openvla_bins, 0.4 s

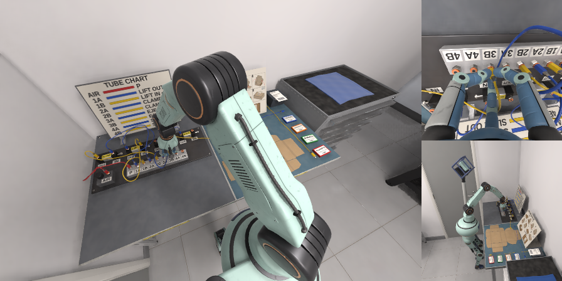R -222 63 753, -17 57 81, -97 -23 -4, 5, tips 0 -9 145, 10 6 146, -9 6 147. Base. Head -20 53. Camera 709, 0 -60 -80

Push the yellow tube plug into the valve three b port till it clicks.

128 127 127 128 128 128 53 128 97 143 162 148 151 93 148 152 128 128 128 128 128
